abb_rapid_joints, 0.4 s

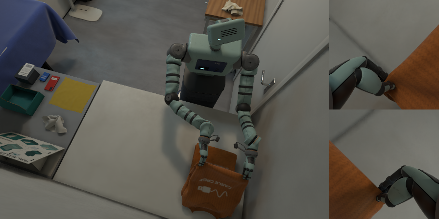R joints 77 15 -47 67 5 -76 95, 736 -5 247, 72 -6 -69, 69 -9 72, 1, tips 9 27 104, 18 39 104, 3 42 107. L joints 57 12 12 74 22 -46 5, 769 229 247, 73 -3 -69, -68 9 -73, 1, tips 17 -27 105, 18 -42 105, 3 -39 106. Torso joints 226. Base. Camera 931 -185 1315, -42 -6 -91, -15 99 1
T_ROB_R: MoveAbsJ [76.8,15.0,-46.8,66.7,4.8,-76.4,95.2], vmax, fine, tool0;
T_ROB_R: g_MoveTo 0.7;
T_ROB_R: Set_thumb [8.7,27.1,103.8];
T_ROB_R: Set_index [17.9,38.8,104.3];
T_ROB_R: Set_middle [3.5,41.8,107.4];
T_ROB_L: MoveAbsJ [57.4,11.7,12.3,74.4,21.7,-45.9,5.4], vmax, fine, tool0;
T_ROB_L: g_MoveTo 1.1;
T_ROB_L: Set_thumb [17.4,-26.5,104.8];
T_ROB_L: Set_index [18.2,-41.8,105.4];
T_ROB_L: Set_middle [3.4,-38.8,105.7];
Set_torso [225.9];
Set_base [0.0,0.0,0.0];

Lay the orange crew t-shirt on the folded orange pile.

T_ROB_R: MoveAbsJ [73.0,14.6,-46.7,71.7,3.9,-80.7,96.3], vmax, fine, tool0;
T_ROB_R: g_MoveTo 0.0;
T_ROB_R: Set_thumb [19.3,68.6,78.5];
T_ROB_R: Set_index [12.9,12.0,85.5];
T_ROB_R: Set_middle [5.1,23.9,95.7];
T_ROB_L: MoveAbsJ [52.5,12.9,9.3,79.9,22.2,-47.7,9.2], vmax, fine, tool0;
T_ROB_L: g_MoveTo 0.0;
T_ROB_L: Set_thumb [19.4,-69.9,78.7];
T_ROB_L: Set_index [13.2,-11.3,85.6];
T_ROB_L: Set_middle [5.2,-23.7,95.4];
Set_torso [226.8];
